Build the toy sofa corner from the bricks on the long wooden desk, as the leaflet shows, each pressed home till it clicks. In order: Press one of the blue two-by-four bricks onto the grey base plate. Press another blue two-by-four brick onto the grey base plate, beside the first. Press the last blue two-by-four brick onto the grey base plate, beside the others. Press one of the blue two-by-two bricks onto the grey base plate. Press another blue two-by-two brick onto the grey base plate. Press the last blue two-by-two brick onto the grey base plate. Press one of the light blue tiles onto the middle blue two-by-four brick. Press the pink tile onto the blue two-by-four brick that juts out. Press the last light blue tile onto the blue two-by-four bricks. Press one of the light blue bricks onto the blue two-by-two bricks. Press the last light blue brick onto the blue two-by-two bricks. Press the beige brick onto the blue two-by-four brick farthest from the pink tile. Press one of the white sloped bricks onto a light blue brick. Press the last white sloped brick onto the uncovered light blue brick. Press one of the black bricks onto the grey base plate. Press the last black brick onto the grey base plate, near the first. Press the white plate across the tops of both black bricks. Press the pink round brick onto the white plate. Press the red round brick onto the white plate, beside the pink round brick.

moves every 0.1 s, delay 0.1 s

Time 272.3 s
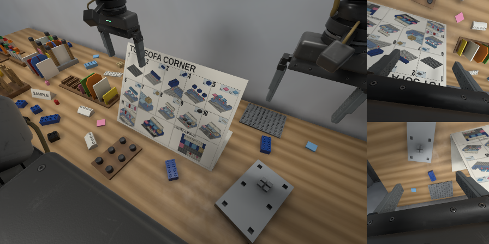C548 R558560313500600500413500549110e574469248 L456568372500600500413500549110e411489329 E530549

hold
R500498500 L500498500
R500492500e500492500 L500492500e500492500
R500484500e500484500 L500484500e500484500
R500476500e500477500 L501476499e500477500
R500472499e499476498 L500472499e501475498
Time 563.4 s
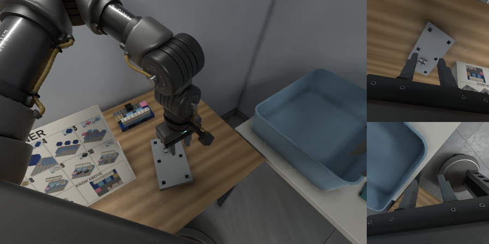C552 R611602297500600500497500400042e647516252 L497616316500600500418500443042e449521341 E515552

B500500516
B500500526
R499500501 B500500535
B500500542
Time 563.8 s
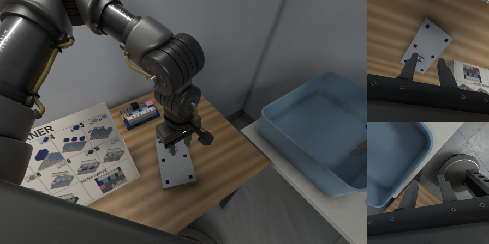C552 R611602297500600500497500400042e648516250 L497616316500600500418500443042e450521342 E515552

R499500501 L499500500 B500500549
L499500500 B500500557
R499499500 B500500564
R498499501 B500500569
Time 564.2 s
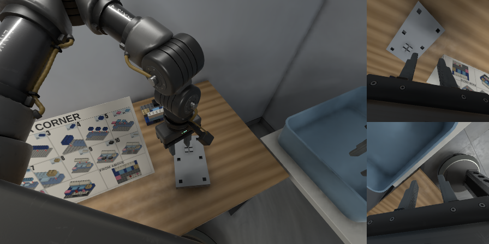C552 R611602298500600500497500400042e648516248 L497616316500600500418500443042e451521343 E515552

B500500573
L499500500 B500500578
B500500582
L499500499 B500500585
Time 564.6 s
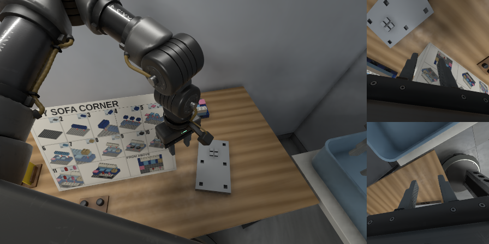C552 R610602298500600500497500400042e648516248 L497616316500600500418500443042e452521343 E515552

B500500586
B500500588
B500500587
B500500587
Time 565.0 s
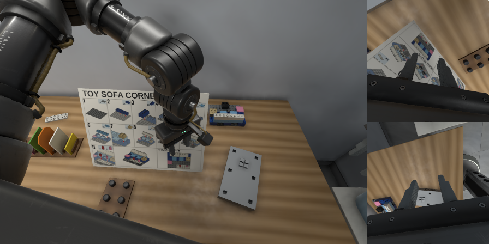C552 R610602298500600500497500400042e648516247 L497616316500600500418500443042e452521343 E515552

B500500585
B500500581
B500500578
B499500573
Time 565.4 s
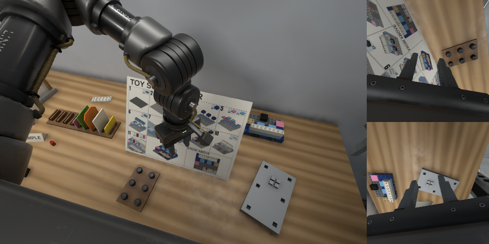C552 R610602298500600500497500400042e648516248 L497616316500600500418500443042e452521343 E515552

B499500567
B500500562
B500500555
R501500500 B500500548
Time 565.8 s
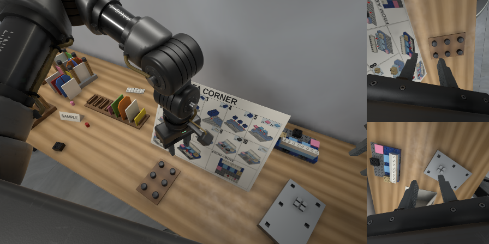C552 R610602298500600500497500400042e648516250 L497616316500600500418500443042e451521342 E515552

R501500499 L501500500 B500500540
B500500532
B500500524
R501500499 B500500515
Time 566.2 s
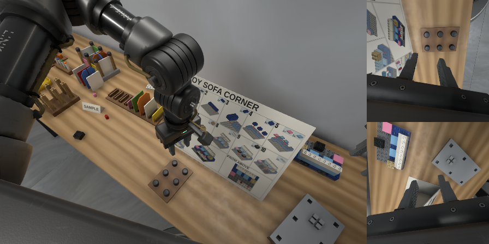C552 R611602297500600500497500400042e648516251 L497616316500600500418500443042e450521342 E515552

R501500499 L501500500
hold
hold
hold
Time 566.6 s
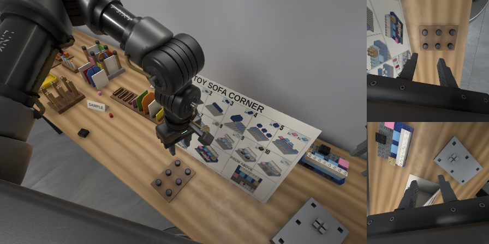C552 R611602297500600500497500400042e647516252 L497617316500600500418500443042e449521341 E515552

hold
hold
L495497502500497500500
L489495504500493500506
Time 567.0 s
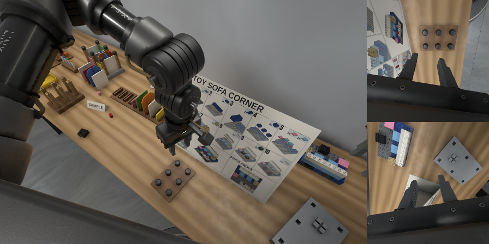C552 R611602297500600500497500400042e648516252 L497616316500600500418500442042e449521341 E515552

L474500510500485500500
L459508516500476500500
L450514520500471500500
L447515521500469500500
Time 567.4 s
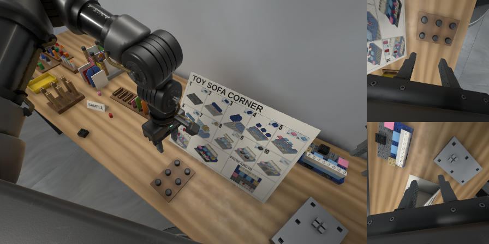C552 R611602297500600500497500400042e647516252 L485617320500600500435500424048e437522342 E515552

L446515521500468500500e439513494
L446515520500468500500e439512489
L447514521500468500500
L446515521500468500500
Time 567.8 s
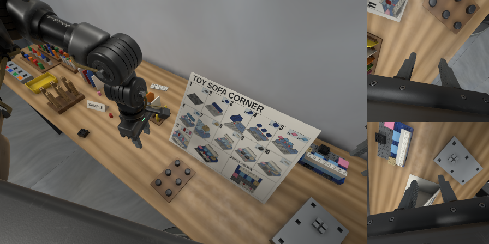C552 R611602297500600500497500400042e648516252 L464624329500600500474500404048e413527340 E515552

L446515521500468500500
L446515521500468501500
L447515521500468501500e455513475
L447515521501468500500e457512472
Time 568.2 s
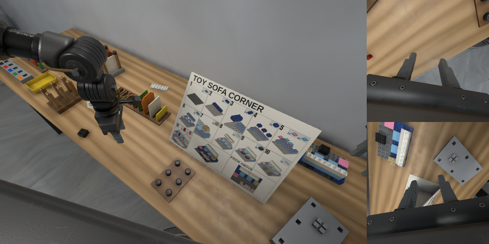C552 R611602297500600500497500400042e648516252 L442630337500600499518499402048e390534331 E515552

L447515521501468500500
L447514521500468500500
L447515521500468501500
L447516521500469501500
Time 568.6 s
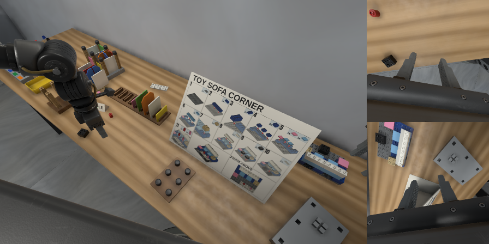C552 R611602297500600500497500400042e648516252 L421636345501600499559499420048e374540320 E515552

L447517521501469501500
L450517520501470500500
L456518518501473500500
L464518515500478500500
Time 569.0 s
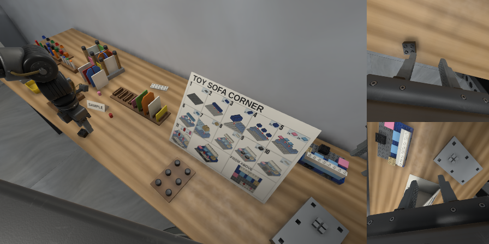C552 R611602297500600500497500400042e648516252 L400643353500600500588499452048e366545312 E515552

L476518510500486500500
L487516505500492501500
L495510502501497501500
hold
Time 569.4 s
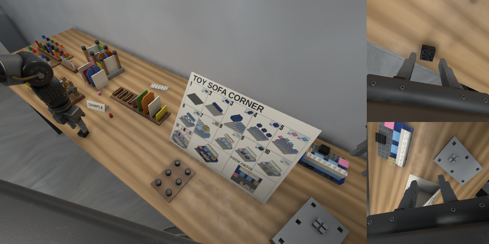C552 R611602297500600500497500400042e648516252 L391650356500600499595500469048e365549311 E515552

hold
hold
L501508500
L500516500
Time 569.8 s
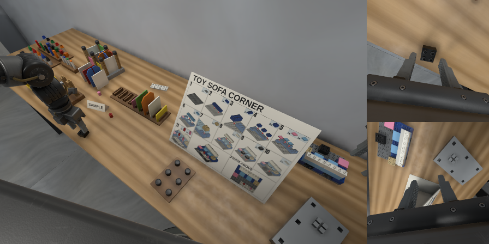C552 R611602297500600500497500400042e648516252 L391650357500600500595500469048e365549311 E515552

L500519500
L500515501500499500460
L500509500500499500460
L500503499500500500460
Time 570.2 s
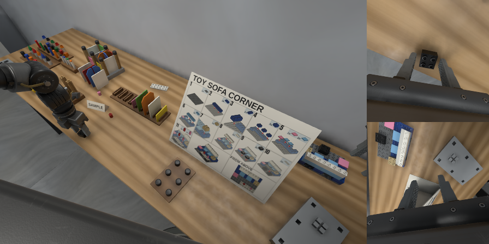C552 R611602297500600500497500400042e648516252 L391657357500600500595500470048e367552313 E515552

L500500499500500500460
L500499500500500500469
hold
L500498500
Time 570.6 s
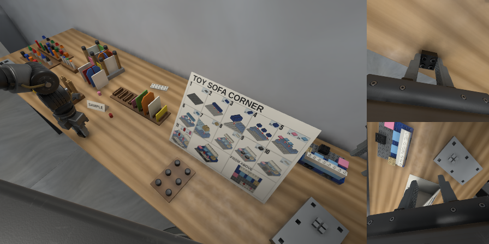C552 R611602297500600500497500400042e648516252 L391657357500600500595500470031e367552313 E515552

L501489500
L503478498500502500500
L517470491500508500500
L533467482500515500500
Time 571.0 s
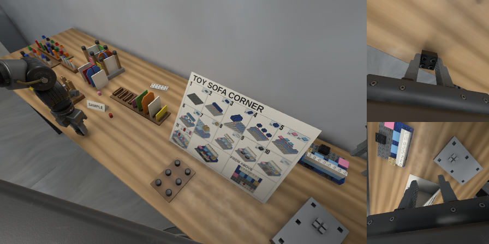C552 R611602297500600500497500400042e648516252 L392651356500600500595500468031e366550312 E515552

L546472475500521500500
L552480472499525500500
L555486470499526500500e515492517
L556489470499526500500e521492523
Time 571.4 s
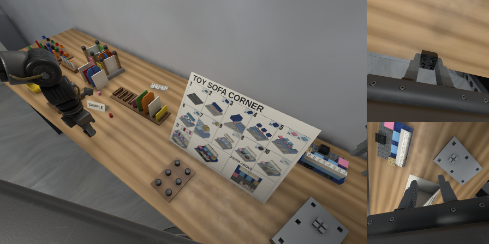C552 R611602297500600500497500400042e648516252 L410641347500600500581501441031e366546312 E515552

L556490469499526499500e526491526
L557490468499527499500e535491531
L557491469500527500500
L558491469500527500500
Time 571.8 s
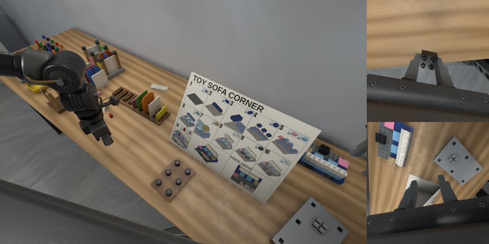C552 R611602297500600500497500400042e648516252 L432637334500600500554500416031e377543322 E515552

L557491469499527500500
L556491469499526499500e564491532
L556490468499527499500
L556489469500527500500e581483524
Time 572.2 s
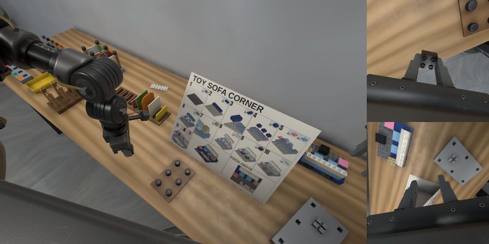C552 R611602297500600500497500400042e648516252 L455634322500600500520500402031e399540337 E515552

L555488470500526500500e584478516
L555486470500526500500e583477508
L555484469499526500500e578481500
L555484469499526500500e574483494
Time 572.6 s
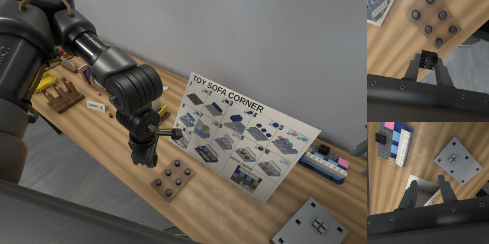C552 R611602297500600500497500400042e647516252 L478628310500600501482500402031e433532344 E515552

L554482470499525500500e569482487
L553481471500524499500e562481483
L547482474500522499500
L540485478500520500500
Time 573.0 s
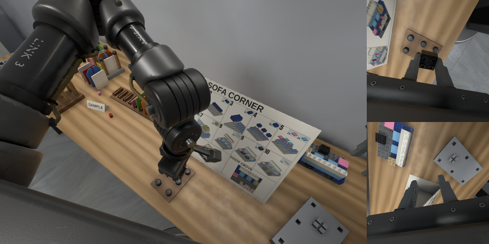C552 R611602297500600500497500400042e647516252 L499621298500600500450500413031e462525340 E515552

L530488483500515500500
L520492489500510499500
L510496494
hold
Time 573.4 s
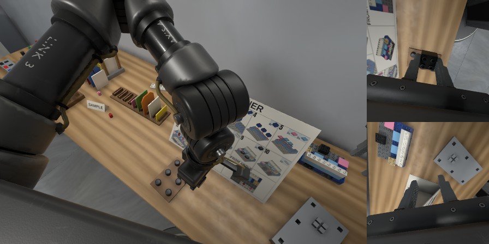C552 R611602297500600500497500400042e647516252 L511617292500600500434500425031e475520334 E515552

L500500500
hold
hold
B501500497
B503500489
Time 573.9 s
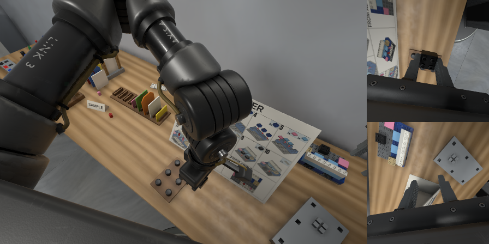C552 R611602297500600500497500400042e647516252 L511617292500600500434500425031e476520334 E515552

B507500476
B511500462
R502501499 L502500500500501501500 B514499450
B517499439
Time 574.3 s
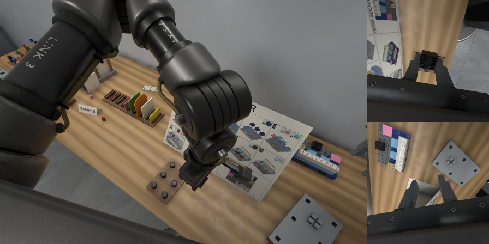C552 R611601297500600500497500400042e648516252 L511617292501600500434501425031e477520334 E515552

B519499432
B521499426
R500500500 B522498422
B523498419
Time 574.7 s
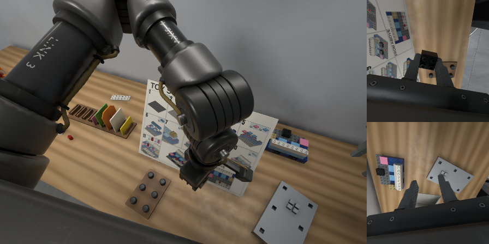C552 R611602297500600500497500400042e648516251 L511617292500600500433500425031e476520334 E515552

R501500499 B523498419
B522498423
B520499429
B519499435
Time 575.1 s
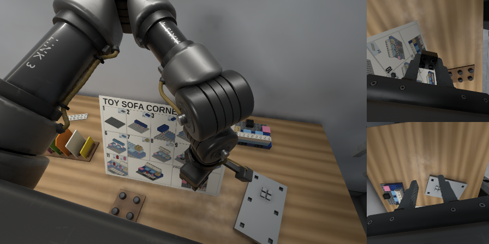C552 R611602297500600500497500400042e648516251 L511617292500600500433500425031e476520333 E515552

R498499500 B516499444
B513499454
B510499465
R499499500 B506500479
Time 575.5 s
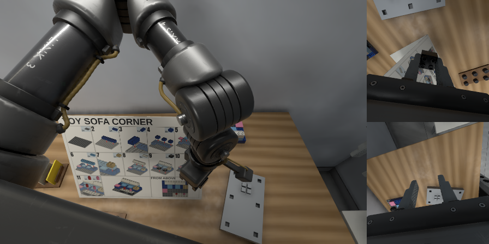C552 R611602297500600500497500400042e648516251 L511617292500600500433500425031e476520333 E515552

B502500491
R498499501 L498500500
hold
hold
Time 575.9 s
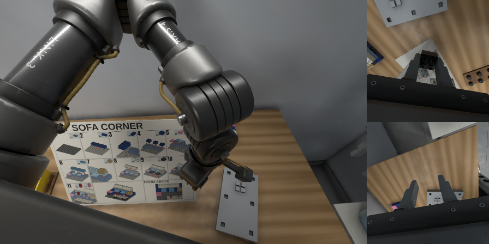C552 R611602297500600500497500400042e648516252 L511617292500600500433500425031e476520334 E515552

hold
hold
hold
L499499500
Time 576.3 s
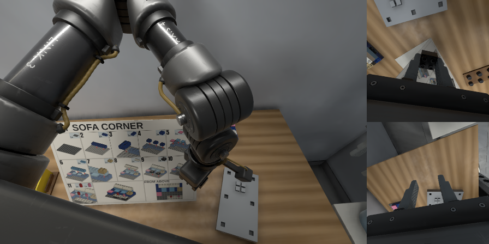C552 R611602297500600500497500400042e647516252 L511617292500600500433500425031e476520334 E515552

hold
hold
L501500501500499500500
L507502504500492500500
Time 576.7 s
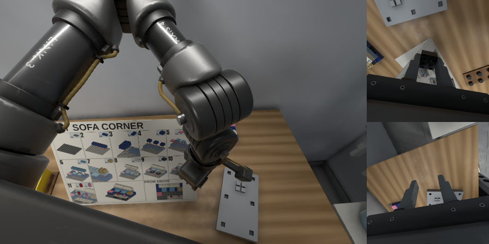C552 R611602297500600500497500400042e648516252 L511616292500600500433500425031e476520334 E515552

L514504508500483500500
L525507514500470500500
L535509519500460500500
L541511522500453500500
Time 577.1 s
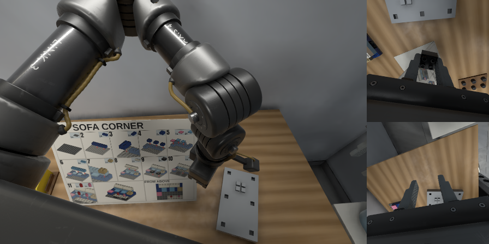C552 R611602297500600500497500400042e648516252 L517618295500600500451500413031e478522334 E515552

L542511524501450499500
L538511525501449499500
L535511528501447499500
L528511532500445500500e511511496
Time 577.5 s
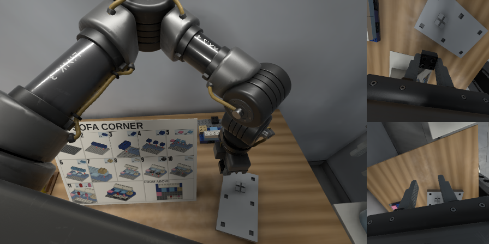C552 R611602297500600500497500400042e647516252 L532622304499600500517500401031e484529332 E515552

L520511536501443500500e507505497
L511510539501443499500e499508502
L503510541501443499500
L494509543500445500500e487509509
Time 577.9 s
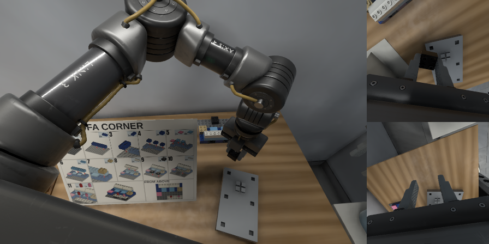C552 R611602297500600500497500400042e647516252 L541627318500600500581500442031e487533332 E515552

L488508545500446500500e486507509
L484507545501448500500e482510511
L481508543501450500500e481510511
L479507544501450500500e482504509
